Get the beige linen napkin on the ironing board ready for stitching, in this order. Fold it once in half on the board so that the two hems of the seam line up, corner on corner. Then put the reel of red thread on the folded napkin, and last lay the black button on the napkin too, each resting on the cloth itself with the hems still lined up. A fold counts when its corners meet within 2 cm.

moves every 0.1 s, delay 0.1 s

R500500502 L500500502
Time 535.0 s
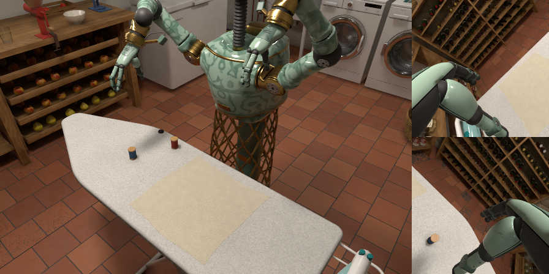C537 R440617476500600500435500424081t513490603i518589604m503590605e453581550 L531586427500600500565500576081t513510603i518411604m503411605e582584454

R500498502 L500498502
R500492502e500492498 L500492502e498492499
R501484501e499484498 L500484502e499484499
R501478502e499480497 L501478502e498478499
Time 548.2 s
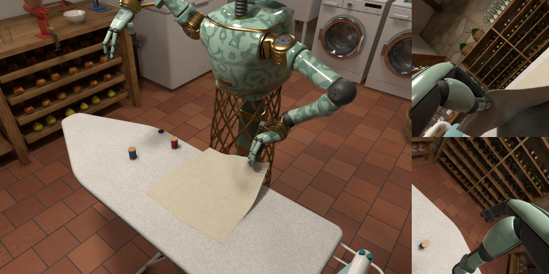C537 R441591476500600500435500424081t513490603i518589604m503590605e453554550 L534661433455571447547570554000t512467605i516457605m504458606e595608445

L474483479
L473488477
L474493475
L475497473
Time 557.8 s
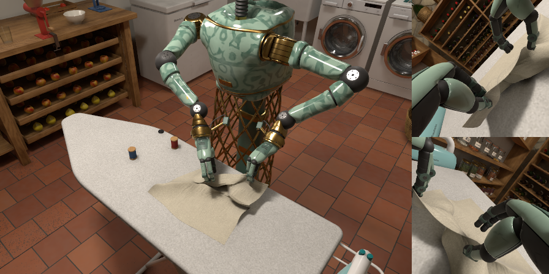C537 R506670426527594478481483403034t513517604i518562605m503564605e468611501 L533667421480595477562531572000t512467605i516457605m504457606e602601450

R503511500t500501500i500499500m500500501
R502506501t500501500i500498500m500499500
Rt500499500i500501500m500498500
R499499503i500501500
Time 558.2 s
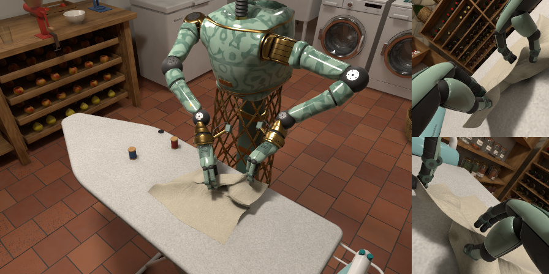C537 R507676425527594478481482403031t513518604i518561605m504563605e472615500 L533667421480595477562531572000t512467605i516457605m504457606e602600449

Rt500503500i500496500m500496500
Rm500495500
Rt500504500i500495500m500495500
Rt500503500i500495500m500495500
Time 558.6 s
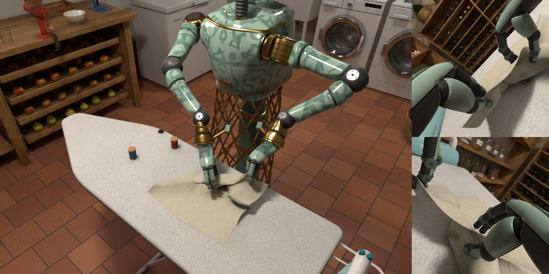C537 R507675425527594478481482403027t513520604i518558605m504559605e472615500 L533667421480595477562531572000t512467605i516457605m504457606e602600449

Rt500503500i500495500m500495500
Rt500503500i500495500m500495500
Rt500503500i500495500m500495500
Rt500503500i500495500m500495500
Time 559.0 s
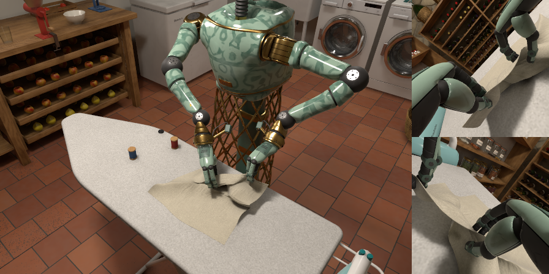C537 R507675425527594478481482403017t513523604i518552605m504553605e472615500 L533667421480595477562531572000t512467605i516457605m504457606e602600449

Rt500504500i500495500m500495500
Rt500504500i500495500m500495500
Rt500504500i500494500m500495500
Rt500504500m500495500
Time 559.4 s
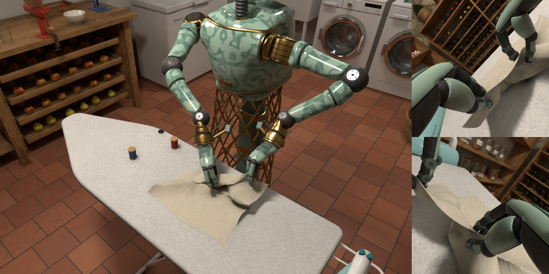C537 R507675425527594478481482403007t513527604i518547606m504547605e472615500 L533667421480595477562531572000t512467605i516457605m504457606e602600449

Rt500504500m500496500
Rt499504500i500494498m500495500
Rt499504500m500495499
Rt500505500m500495499
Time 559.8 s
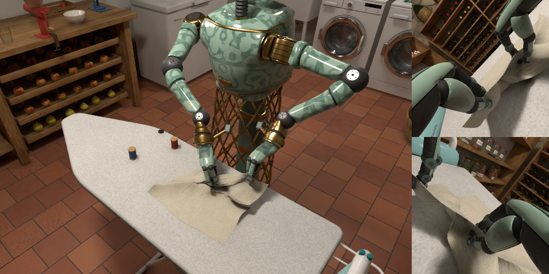C537 R507675425527594478481482403000t513530605i518543606m503542606e472615500 L533667421480595477562531572000t512467605i516457605m504457606e602600449

Rt500504499i499497499m500498499
Rt500506498i499496498m500497498
hold
Rm500497499
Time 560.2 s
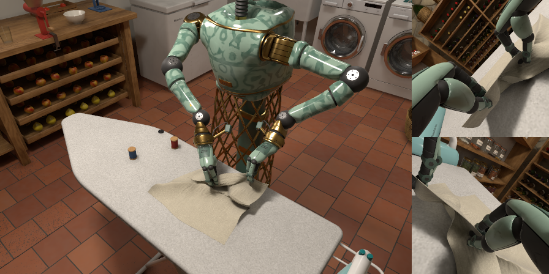C537 R507675425527594478481482403000t513530605i518541605m503541606e472615500 L533667421480595477562531572000t512467605i516457605m504457606e602600449

hold
hold
hold
hold
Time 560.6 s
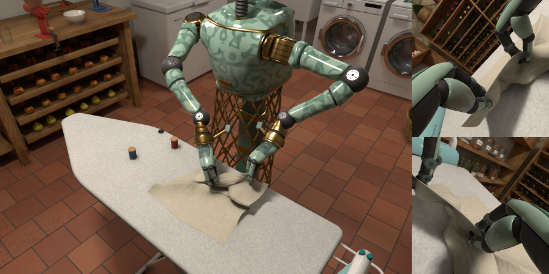C537 R507675425527594478481482403000t513530605i518542605m503539606e472615500 L533667421480595477562531572000t512467605i516457605m504457606e602600449

R500500503
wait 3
R498498505
R497497506500501500500
R497496506500502500500
R497496506
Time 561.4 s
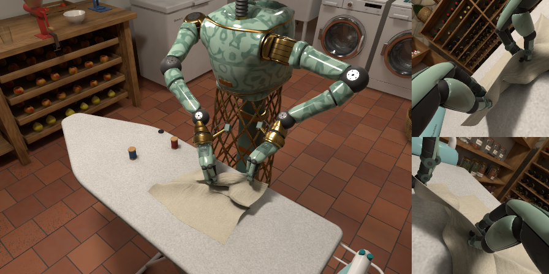C537 R506675426527594477481482403000t513530605i518542605m503539606e471615501 L533667421480595477562531572000t512467605i516457605m504457606e602600449

R497497506500501500500
R497497506500502500500
R496496506500502500500
R496497506500502500500
